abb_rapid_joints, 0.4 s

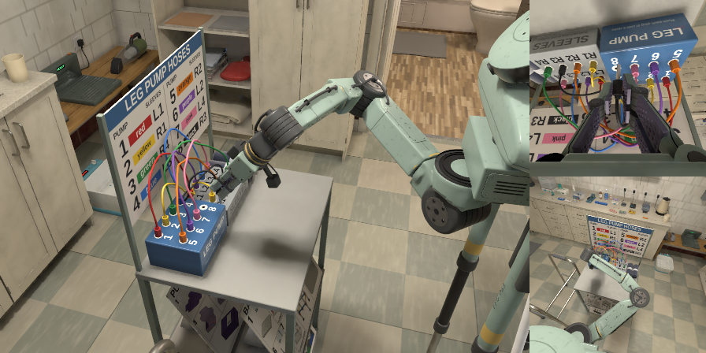R joints 53 109 -70 116 79 -92 79, 758 37 177, 59 -13 -80, 24 97 1, 15. Torso joints 598. Camera 479 859 858, 17 -78 -60, -98 -20 -1
MoveAbsJ [52.9,108.7,-69.9,116.5,79.1,-91.7,79.5], vmax, fine, tool0;
g_MoveTo 14.6;
Set_torso [597.8];

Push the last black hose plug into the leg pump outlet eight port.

MoveAbsJ [51.6,106.2,-76.4,117.2,65.6,-88.7,80.3], vmax, fine, tool0;
g_MoveTo 5.3;
